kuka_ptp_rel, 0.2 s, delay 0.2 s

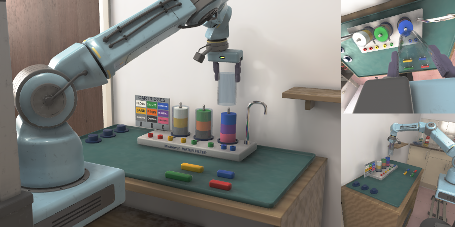R joints 35 59 62 68 150 -83 -134, 719 -83 254, 17 1 -98, 0 -100 -1, 58. Torso joints 537. Base. Camera -558 -664 445, 84 50 -22, 51 -86 0

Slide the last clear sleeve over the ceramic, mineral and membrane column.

PTP_REL {A1 -0.43, A2 0.93, A3 -0.31, A4 -0.51, A5 -0.73, A6 0.56, A7 -0.19}
GRIP(54.8)
